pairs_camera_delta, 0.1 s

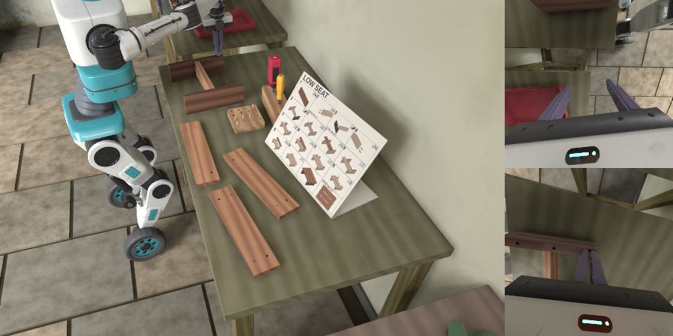R -151 -525 1815, 0 71 70, 93 -26 26, 6. L -375 -732 1860, 0 71 70, -90 31 -32, 86. Base. Camera 998, 0 -71 -70

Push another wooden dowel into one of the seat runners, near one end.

R: position x=+0 y=+12 z=+12 rotation rx=-0.1 ry=+0.0 rz=+0.0 grip=-6 | L: position x=+1 y=+0 z=+1 rotation rx=-0.1 ry=+0.0 rz=+0.0 | base forward=+0 left=+0 turn_left=+0.0
